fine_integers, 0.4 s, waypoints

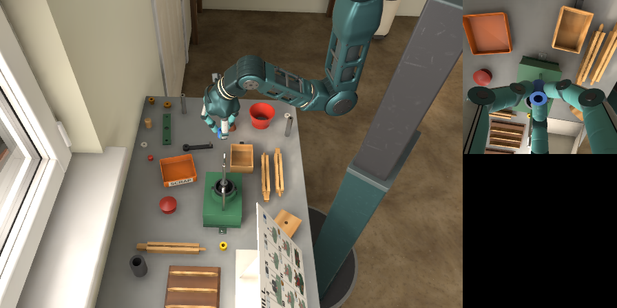R 289 171 240, 1 -1 -100, -95 -31 -1, 14, tips 0 -17 152, 12 7 152, -13 8 152. Base. Camera -158 759 1042, 36 -52 -78, -80 -60 3
28870,17102,23953,25359,-18503,211,1420,0,-1684,15181,1198,692,15218,-1345,776,15239,0,0,0

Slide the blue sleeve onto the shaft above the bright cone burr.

22395,24751,27843,27157,-15779,62,17,0,-640,14746,-94,-104,14428,75,23,14475,0,-1,-2
